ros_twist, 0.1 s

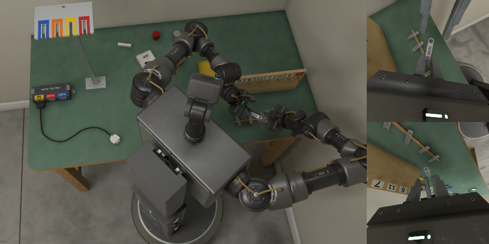R 442 -66 158, 0 63 -77, -92 -30 -24, 34. L 431 -7 127, 37 -51 -78, -92 -30 -24, 13. Base. Camera -254 -224 1518, 29 26 -92, 72 -70 3

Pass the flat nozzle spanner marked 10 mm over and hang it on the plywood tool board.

right_twist: {linear: {x: 0.000, y: 0.000, z: 0.000}, angular: {x: 0.00, y: 0.00, z: 0.00}}
right_gripper: {position: 0.035}
left_twist: {linear: {x: 0.000, y: 0.000, z: 0.000}, angular: {x: 0.00, y: 0.00, z: 0.00}}
left_gripper: {position: 0.000}
cmd_vel: {linear: {x: -0.003, y: 0.000}, angular: {z: -0.01}}
